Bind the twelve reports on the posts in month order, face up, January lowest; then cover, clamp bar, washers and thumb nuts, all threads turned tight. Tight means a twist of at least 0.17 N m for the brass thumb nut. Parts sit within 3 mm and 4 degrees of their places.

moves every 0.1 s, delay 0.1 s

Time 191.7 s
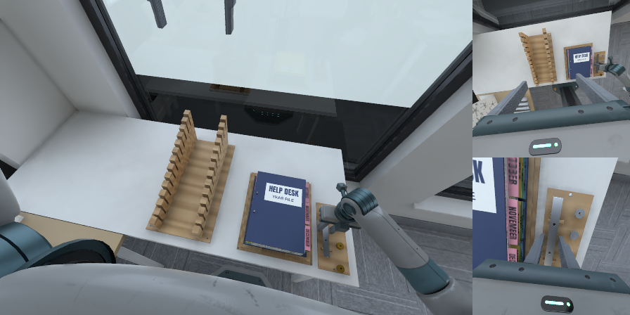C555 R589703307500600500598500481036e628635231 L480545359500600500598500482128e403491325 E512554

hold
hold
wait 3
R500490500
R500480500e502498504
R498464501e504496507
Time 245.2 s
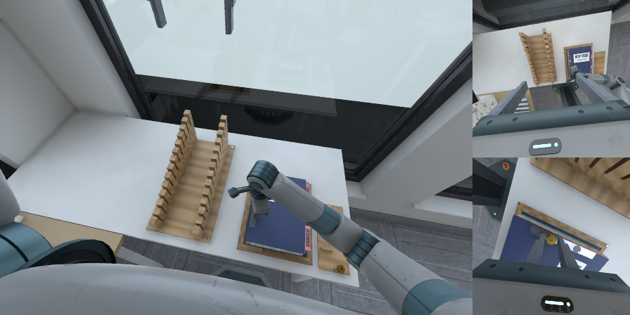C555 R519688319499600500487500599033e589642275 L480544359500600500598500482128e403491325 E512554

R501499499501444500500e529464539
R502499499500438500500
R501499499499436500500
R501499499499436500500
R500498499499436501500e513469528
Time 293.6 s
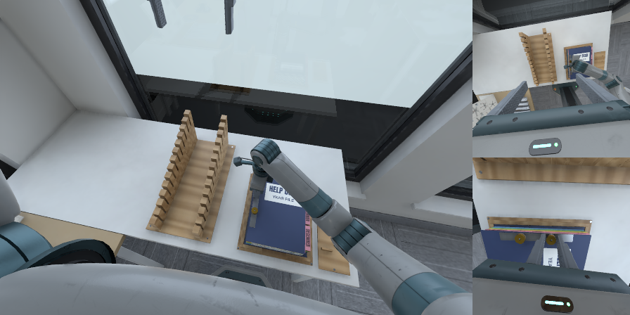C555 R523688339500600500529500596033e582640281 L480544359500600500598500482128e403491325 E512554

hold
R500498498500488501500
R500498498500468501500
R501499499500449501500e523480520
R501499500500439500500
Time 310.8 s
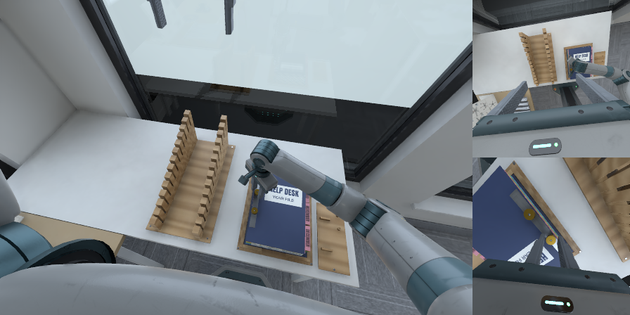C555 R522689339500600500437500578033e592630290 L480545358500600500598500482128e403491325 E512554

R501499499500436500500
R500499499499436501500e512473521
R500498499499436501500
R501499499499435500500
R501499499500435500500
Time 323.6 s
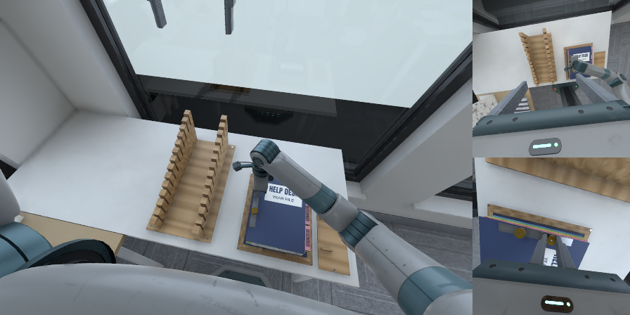C555 R522689339500600500509500600023e586637284 L480545359500600500598500482128e403491325 E512554

R501499499500528500500
R501499499500527500500
hold
hold
hold
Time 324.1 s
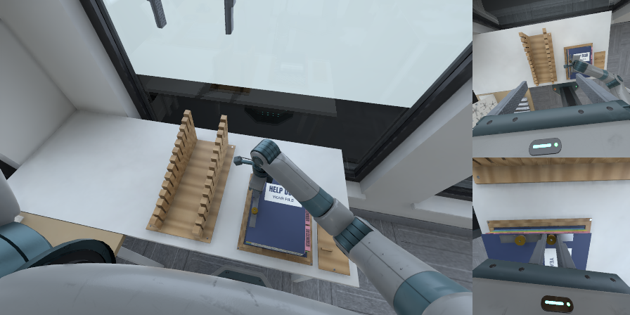C555 R522689339500600500535500594024e583639281 L480545358500600500598500482128e403491325 E512554

R500499499500501500500
hold
hold
R500499499500501500510
hold
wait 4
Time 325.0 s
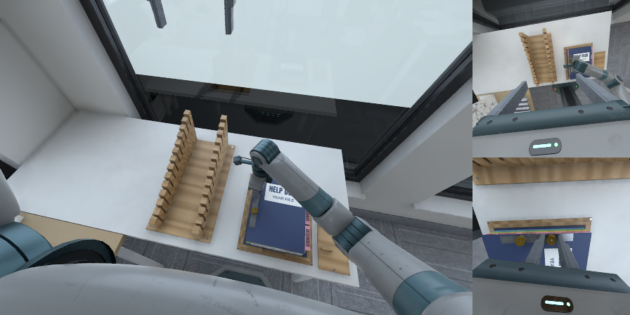C555 R522688339500600500536500593034e582640281 L480545358500600500598500482128e403491325 E512554

R501498499500499500500
R501488499500494500500
R501475499500489500500e507489513
R502461499500483500500e510484519
R504454497500480500513e512481522
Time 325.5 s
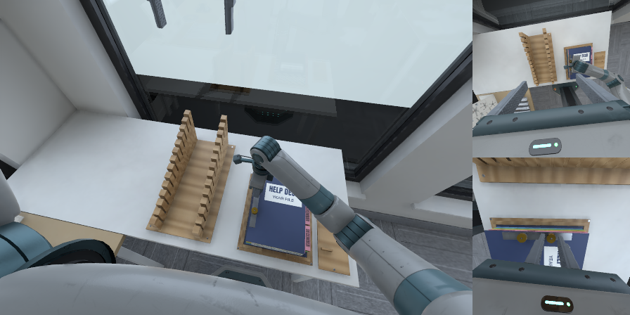C555 R522682339500600500526500597034e584637284 L480545358500600500598500482128e403491325 E512554

R510452495500479500500e520478522
R519455491500479500535e534470523
R531460487500479500500e553460521
R541465482499478500540e567450518
R548470479499479500535e574442513
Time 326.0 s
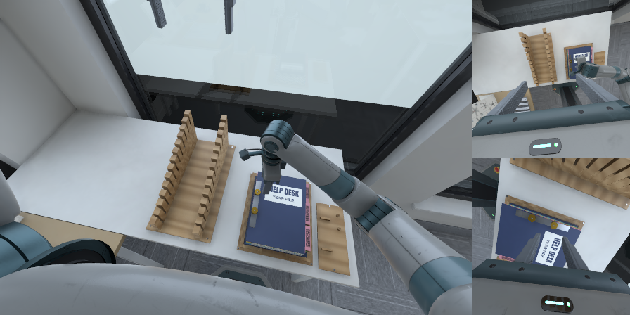C555 R529665336500600502498498600072e595628292 L480545358500600500598500482128e404491325 E512554

R552473477498479500540e575437506
R553473477498480500524e572435499
R552474477498480501514e563445489
R544477480499483501500e548461484
R534483484499487501500e534476483
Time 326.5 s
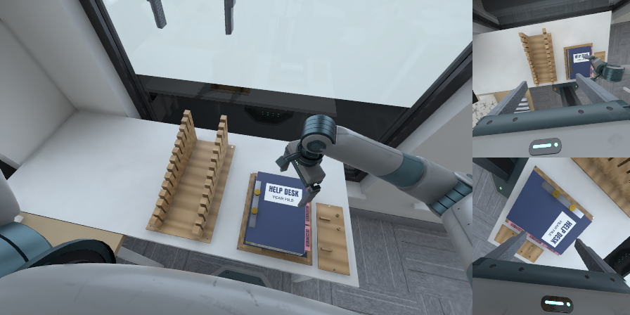C555 R551653327500600501467499594128e625602294 L480545358500600500598500482128e403491325 E512554

R520490490499492500500
R509495495
hold
hold
hold
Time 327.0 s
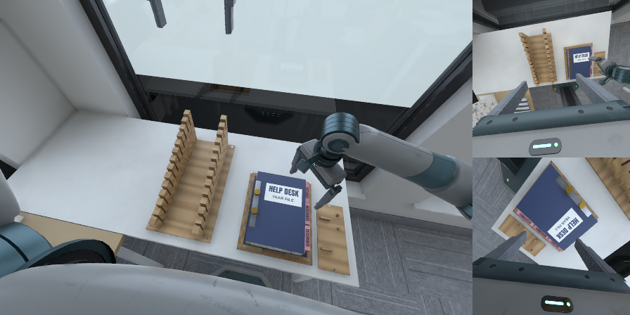C555 R558650324500600500458500591128e634596290 L480544358500600500598500482128e403491325 E512554

hold
hold
hold
hold
hold
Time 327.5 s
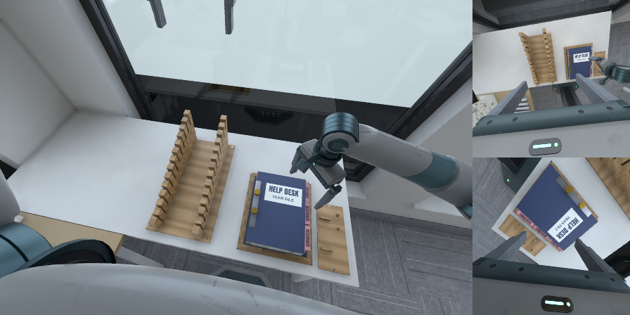C555 R558650324500600500458500591128e634596290 L480544358500600500598500482128e403491325 E512554

hold
hold
hold
hold
hold
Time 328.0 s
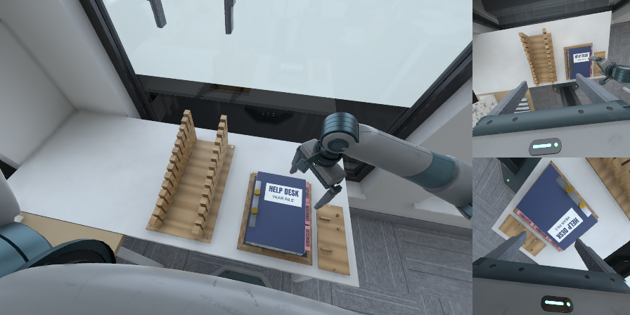C555 R558650324500600500458500591128e634596290 L480544358500600500598500482128e403491325 E512554

done
